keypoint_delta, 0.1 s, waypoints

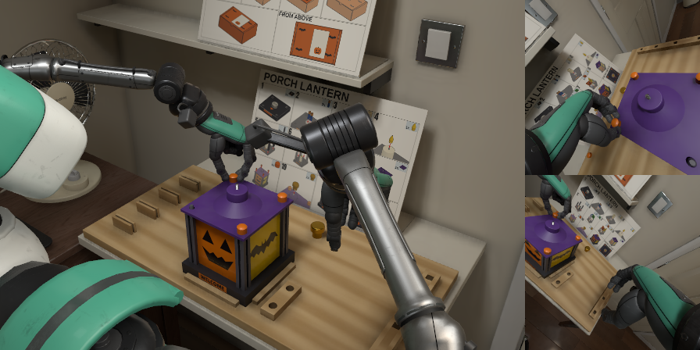R 108 439 581, 0 100 0, 42 0 91, 40, tips 15 19 124, 24 74 126, 7 74 125, -10 40 66, -21 39 60. L -61 536 892, 0 100 0, -97 0 -22, 13, tips 15 -33 124, 25 -61 125, 6 -61 125, -10 -40 59, -21 -40 53. Base. Camera 1556, 0 52 86, 100 0 0

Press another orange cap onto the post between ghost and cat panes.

R500501500502499504498499496t500500500r500500499l500500500 L500498501493499497508499500t500504500i500495500m500495500r500500500l500500500 B500500500
